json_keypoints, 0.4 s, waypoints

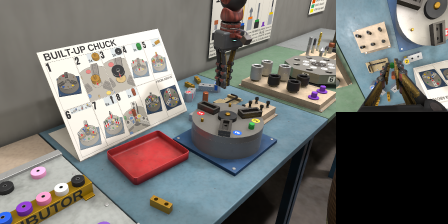R 614 104 123, 1 -1 -100, 0 100 -1, 14. Camera -93 780 507, 75 -47 -47, -53 -85 1
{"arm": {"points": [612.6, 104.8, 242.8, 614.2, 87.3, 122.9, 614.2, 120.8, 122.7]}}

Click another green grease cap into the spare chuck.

{"arm": {"points": [531.2, 158.0, 257.8, 531.4, 144.2, 137.9, 531.4, 171.0, 137.8]}}
